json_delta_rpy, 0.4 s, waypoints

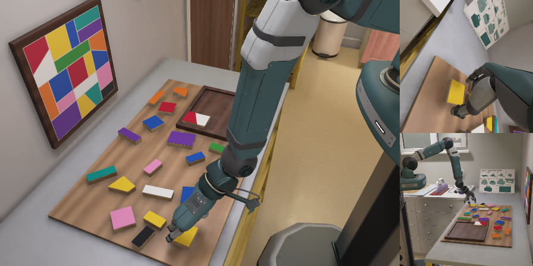R 551 186 53, 22 -23 -95, 72 70 0, 48, tips 15 4 124, 15 89 125, 6 44 74. Base. Camera 492 621 746, 3 -75 -66, -100 -5 0

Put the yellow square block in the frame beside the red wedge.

{"arm": {"position": {"x": -1.4, "y": 1.4, "z": -17.5}, "rotation": {"roll": -0.1, "pitch": 0.1, "yaw": 0.2}, "grip": 0.49, "thumb": {"thumb_x": 0.0, "thumb_y": -0.1, "thumb_z": 0.0}, "index": {"index_x": 0.1, "index_y": -0.2, "index_z": -0.1}, "middle": {"middle_x": 0.0, "middle_y": -0.2, "middle_z": -0.4}}}
